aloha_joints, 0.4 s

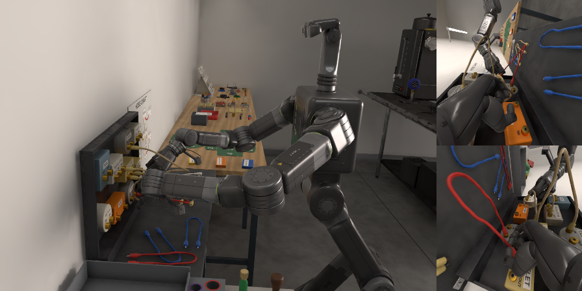R joints 47 23 -49 84 53 -46 -66, 612 -47 935, 72 -1 -70, 0 100 -1, 0, tips 17 37 106, 19 55 108, 6 45 63, -10 43 56, -22 42 51. L joints 64 48 -71 74 130 -47 -120, 586 192 954, 61 -31 -73, 28 95 -17, 5, tips 18 -32 106, 18 -62 108, 6 -43 74, -10 -40 66, -21 -39 59. Torso joints 352. Base. Camera 326 1339 1513, 2 -96 -29, -100 -3 4
[1.108, 0.831, -1.246, 1.283, 2.270, -0.829, -2.098, 0.06, 0.018, -0.032, 0.106, 0.018, -0.062, 0.108, 0.006, -0.043, 0.074, -0.010, -0.040, 0.066, -0.021, -0.039, 0.059, 0.825, 0.402, -0.849, 1.462, 0.929, -0.807, -1.160, 0.00, 0.017, 0.037, 0.106, 0.019, 0.055, 0.108, 0.006, 0.045, 0.063, -0.010, 0.043, 0.056, -0.022, 0.042, 0.051, 0.352, 0.000, 0.000, 0.000]

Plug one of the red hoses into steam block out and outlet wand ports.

[1.110, 0.828, -1.248, 1.278, 2.269, -0.831, -2.096, 0.06, 0.017, -0.031, 0.107, 0.018, -0.062, 0.108, 0.006, -0.043, 0.075, -0.010, -0.040, 0.066, -0.021, -0.039, 0.060, 0.845, 0.397, -0.846, 1.441, 0.949, -0.813, -1.177, 0.00, 0.018, 0.047, 0.101, 0.020, 0.046, 0.103, 0.006, 0.045, 0.063, -0.010, 0.043, 0.056, -0.021, 0.042, 0.051, 0.352, 0.000, 0.000, 0.000]
